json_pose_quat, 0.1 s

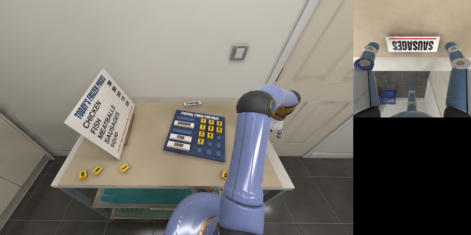R 506 -313 52, 0 0 -100, 87 -50 0, 142, tips 0 -82 147, 71 41 146, -71 41 147. Base. Camera 21 152 682, 70 1 -71, 1 -100 0
{"arm": {"position": [0.506, -0.313, 0.052], "rotation": [0.001, -0.866, -0.500, 0.000], "gripper": 0.142, "thumb": [0.000, -0.082, 0.147], "index": [0.071, 0.041, 0.146], "middle": [-0.071, 0.041, 0.147]}, "base": [0.000, 0.000, 0.000]}

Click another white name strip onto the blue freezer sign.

{"arm": {"position": [0.507, -0.313, 0.045], "rotation": [0.000, -0.866, -0.499, 0.000], "index": [0.071, 0.041, 0.147]}}
